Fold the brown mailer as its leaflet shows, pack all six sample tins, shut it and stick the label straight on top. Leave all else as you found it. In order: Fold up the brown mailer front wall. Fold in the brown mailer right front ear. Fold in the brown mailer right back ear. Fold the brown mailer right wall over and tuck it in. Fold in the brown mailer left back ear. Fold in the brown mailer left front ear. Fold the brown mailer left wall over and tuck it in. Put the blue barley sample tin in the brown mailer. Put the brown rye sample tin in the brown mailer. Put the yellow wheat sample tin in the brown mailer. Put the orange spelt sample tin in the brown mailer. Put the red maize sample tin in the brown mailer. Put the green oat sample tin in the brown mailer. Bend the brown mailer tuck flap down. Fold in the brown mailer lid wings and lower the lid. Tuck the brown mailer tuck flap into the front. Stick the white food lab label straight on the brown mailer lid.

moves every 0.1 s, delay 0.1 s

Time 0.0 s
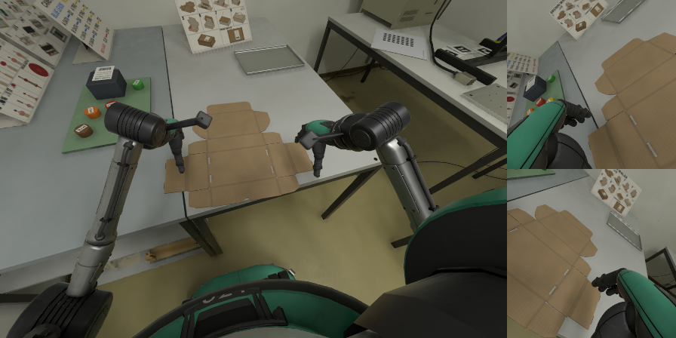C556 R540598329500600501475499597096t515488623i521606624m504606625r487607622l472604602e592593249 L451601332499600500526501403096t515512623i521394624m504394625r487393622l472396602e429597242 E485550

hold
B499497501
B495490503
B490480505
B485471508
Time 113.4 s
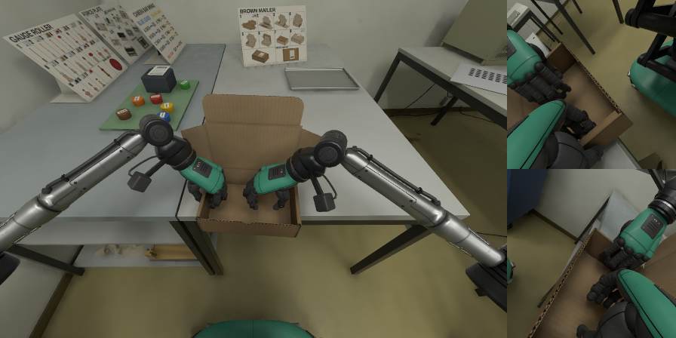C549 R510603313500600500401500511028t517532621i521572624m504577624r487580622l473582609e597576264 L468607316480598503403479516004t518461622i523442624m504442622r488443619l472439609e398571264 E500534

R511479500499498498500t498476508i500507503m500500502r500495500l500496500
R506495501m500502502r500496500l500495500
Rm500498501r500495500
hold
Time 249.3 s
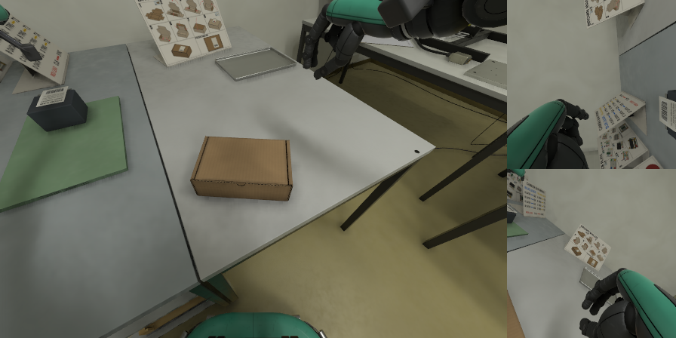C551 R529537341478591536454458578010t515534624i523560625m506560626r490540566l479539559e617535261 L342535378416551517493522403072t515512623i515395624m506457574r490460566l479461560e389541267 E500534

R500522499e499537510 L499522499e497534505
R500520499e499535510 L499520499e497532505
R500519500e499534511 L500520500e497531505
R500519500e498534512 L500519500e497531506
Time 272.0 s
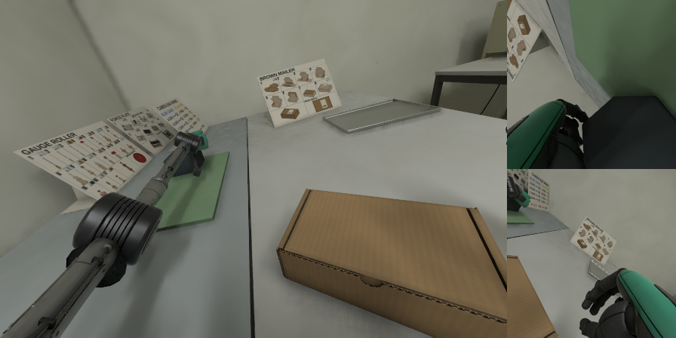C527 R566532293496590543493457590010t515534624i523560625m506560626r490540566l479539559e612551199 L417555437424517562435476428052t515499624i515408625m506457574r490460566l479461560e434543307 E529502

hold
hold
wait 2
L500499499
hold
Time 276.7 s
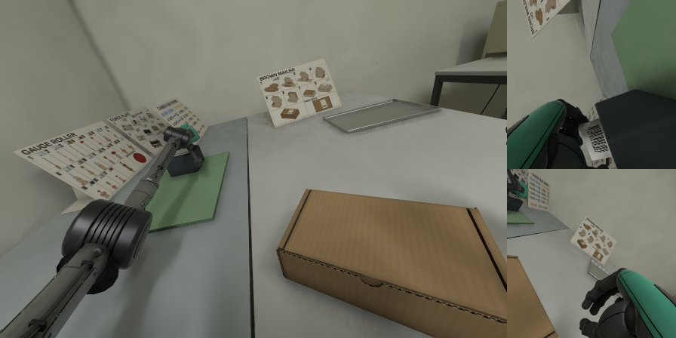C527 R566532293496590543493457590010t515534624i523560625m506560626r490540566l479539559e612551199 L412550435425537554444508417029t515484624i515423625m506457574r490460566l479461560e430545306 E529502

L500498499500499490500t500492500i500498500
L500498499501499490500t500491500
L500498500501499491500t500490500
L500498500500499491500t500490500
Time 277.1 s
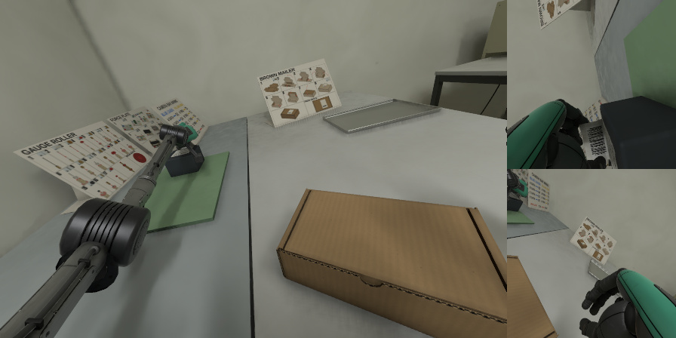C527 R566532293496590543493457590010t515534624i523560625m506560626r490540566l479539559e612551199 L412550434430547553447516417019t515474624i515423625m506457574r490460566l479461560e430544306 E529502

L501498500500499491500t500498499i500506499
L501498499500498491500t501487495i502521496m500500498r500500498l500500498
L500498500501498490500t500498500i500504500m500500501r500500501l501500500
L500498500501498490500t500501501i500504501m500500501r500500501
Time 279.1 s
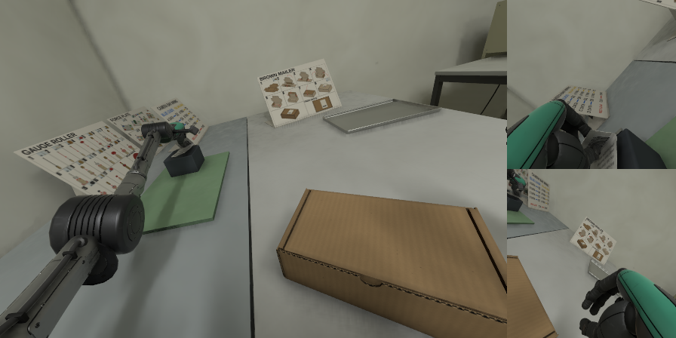C527 R566532293496590543493457590010t515534624i523560625m506560626r490540566l479539559e612551199 L413549435479582553499554416000t515458622i517447623m506456566r490460558l479460553e429539306 E529502

Li500502499m500499498
Lr499499499l500499499
L500498499t501493498i501506498r499498500
L500493497t503481492i504519492m500500501r500499501l500500501
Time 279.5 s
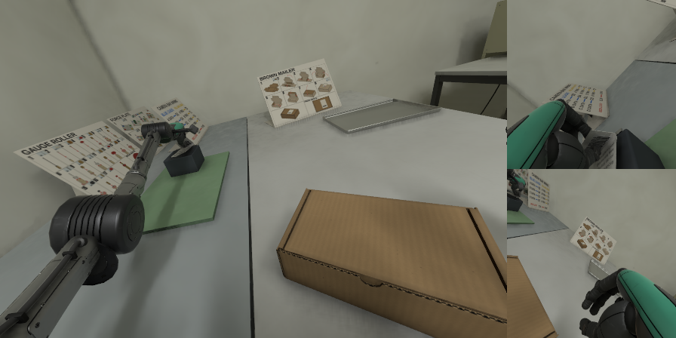C527 R566532293496590543493457590010t515534624i523560625m506560626r490540566l479539559e612551199 L413549434479582553500554416000t515458622i517446624m506455563r490459557l478459551e429539306 E529502

L499488495499501500500t505468482i507531481
L498483493498501499500t506466479i508534478r500499500
L497480490498501499500t506465478i508534477m500500499l500500499
L497478488497501499500t506466479r499499498
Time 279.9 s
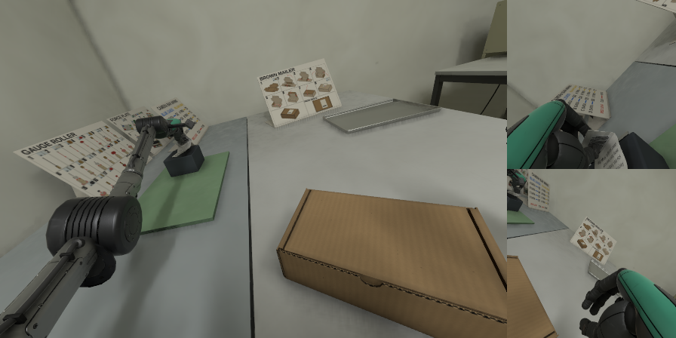C527 R566532293496590543493457590010t515534624i523560625m506560626r490540566l479539559e612551199 L413544432480583552499553415000t515456622i517448624m506455564r490457557l478459552e428540306 E529502

L496477487496501498500
L497472486495502498500r500500499
L497470483495502499500
L497466480494503499500
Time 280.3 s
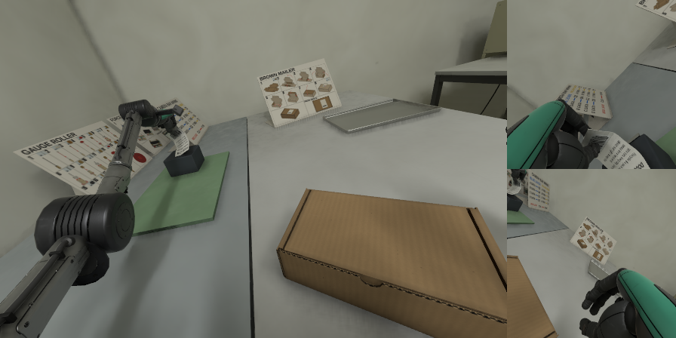C527 R566532293496590543493457590010t515534624i523560625m506560626r490540566l479539559e612551199 L412534426483587547498548412000t515456622i517448624m506455563r490457556l478459551e425538306 E529502

L498463478493503499500
L499458475493503499500
L499457474493503500500
L499471483495502500500
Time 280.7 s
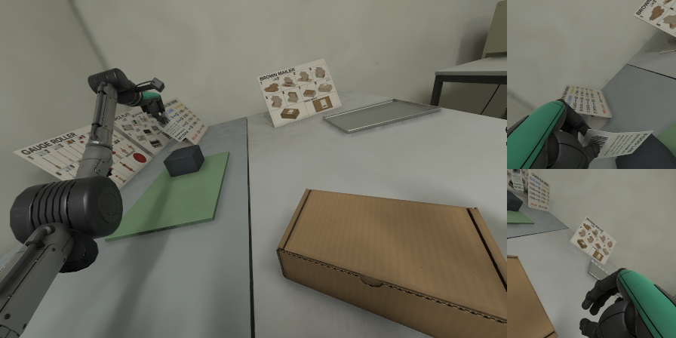C527 R566532293496590543493457590010t515534624i523560625m506560626r490540566l479539559e612551199 L411518417486591540495539408000t515456622i517448624m506455563r490457556l478459551e424530305 E529502

L500489493
hold
hold
hold
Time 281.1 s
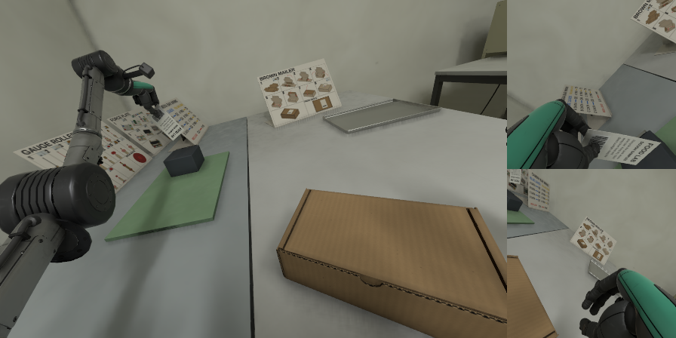C527 R566532293496590543493457590010t515534624i523560625m506560626r490540566l479539559e612551199 L411514413486592537494536407000t515456622i517448624m506455563r490457556l478459551e425524304 E529502

hold
hold
L500499500
hold
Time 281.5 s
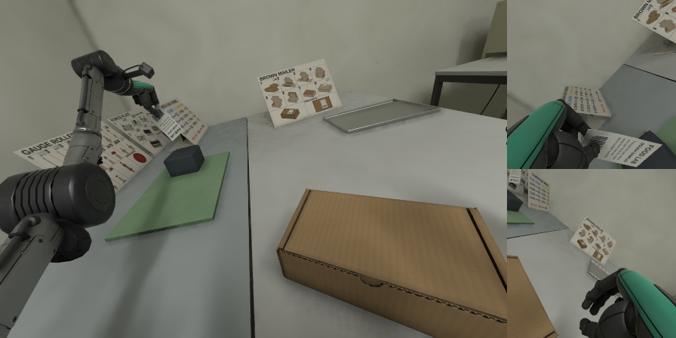C527 R566532293496590543493457590010t515534624i523560625m506560626r490540566l479539559e612551199 L411513413486592537494536407000t515456622i517448624m506455563r490457556l478459551e425524304 E529502

hold
hold
L509502487500504500500
L518505473500509500500e482541500
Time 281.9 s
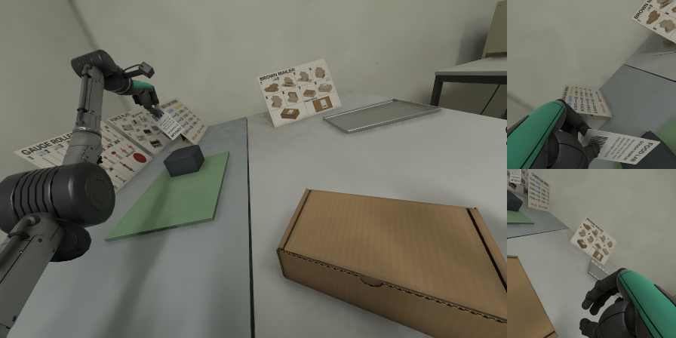C527 R566532293496590543493457590010t515534624i523560625m506560626r490540566l479539559e612551199 L411513413487592537494536407000t515456622i517448624m506455563r490457556l478459551e425524304 E529502

L522507464499512500500
L522507462499512499500
L523506461499512499500
L523507462499512499500t508467479
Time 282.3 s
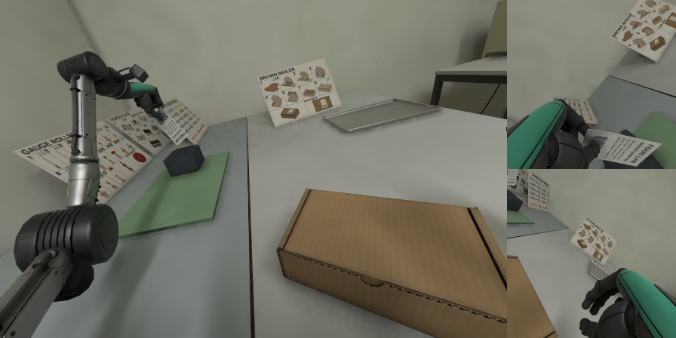C527 R566531292496590543493457590010t515534624i523560625m506560626r490540566l479539559e612551199 L421516399492592539479537409000t515456622i517448624m506455563r490457556l478459551e417541303 E529502

L516505474499509499500
L506502489
hold
hold
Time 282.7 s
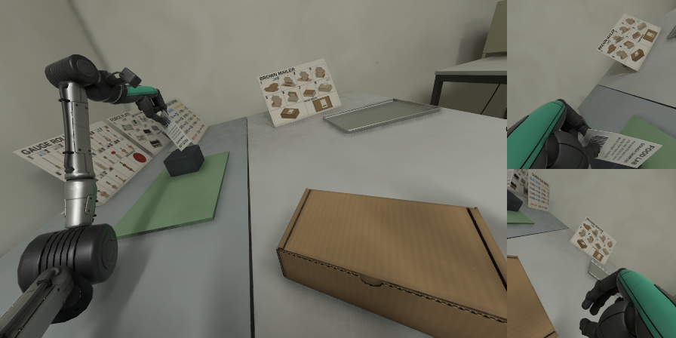C527 R566531293496590543493457590010t515534624i523560625m506560626r490540566l479539559e612551199 L426517390496592540471537412000t515456622i517448624m506455563r490457556l478459551e414549301 E529502

hold
hold
hold
L501500500
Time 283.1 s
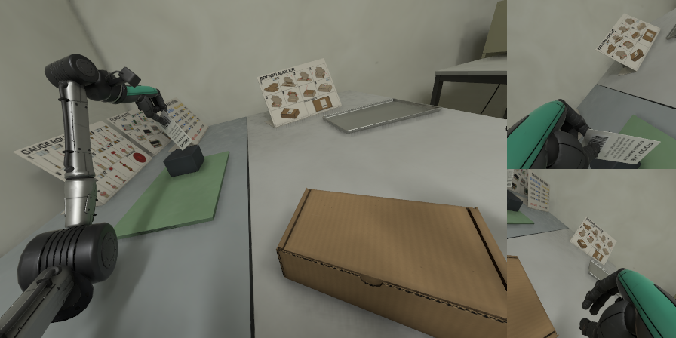C527 R566531293496590543493457590010t515534624i523560625m506560626r490540566l479539559e612551199 L426517390497592539471536412000t515456622i517448624m506455563r490457556l478459551e414548301 E529502

hold
hold
hold
Le495498498
Le485494494
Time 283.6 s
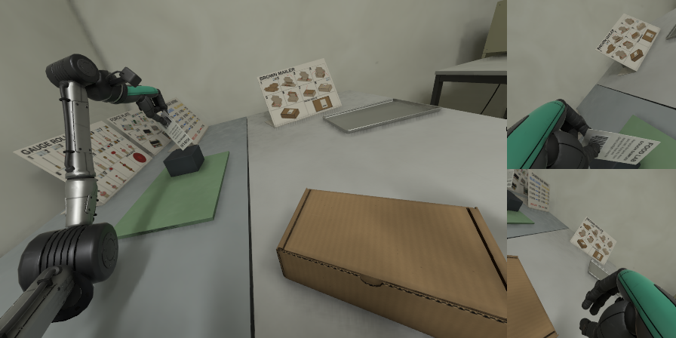C527 R566531292496590543493457590010t515534624i523560625m506560626r490540566l479539559e612551199 L426517390497592539471536412000t515456622i517448624m506455563r490457556l478459551e414548301 E529502

Le478490491
L499499499500500500500e476488489
Le477487489
Le479486489
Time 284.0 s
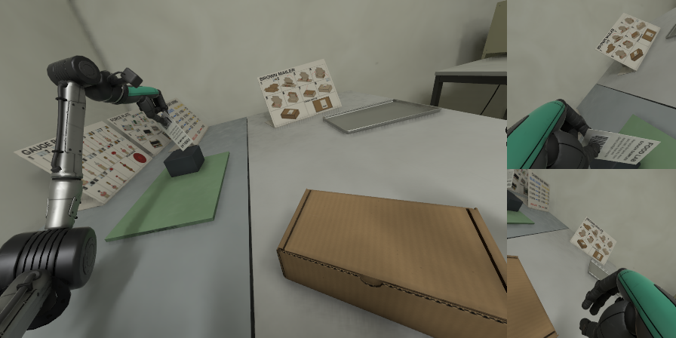C527 R566532293496590543493457590010t515534624i523560625m506560626r490540566l479539559e612551199 L427518390496592539470536412000t515456622i517448624m506455563r490457556l478459551e407545298 E529502

Le481486489
L499499500e486488491
L499500499
hold
